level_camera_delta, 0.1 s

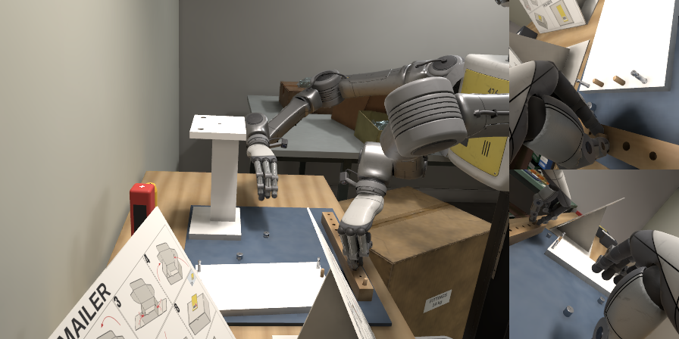R 62 496 1147, 4 88 -47, 11 -48 -87, 98, tips 9 -6 134, 25 109 135, 7 108 136, -11 109 131. L 254 533 888, 19 97 -15, 62 0 78, 0, tips 17 -40 133, 17 -59 135, 7 -47 75, -11 -43 67. Base. Camera 590, 2 35 94, 100 -6 0

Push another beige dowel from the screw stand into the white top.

R500500500500500500501t500499500m500500500r500500500 L500500500t501494498i501506498m500500498r500500499 B500500500
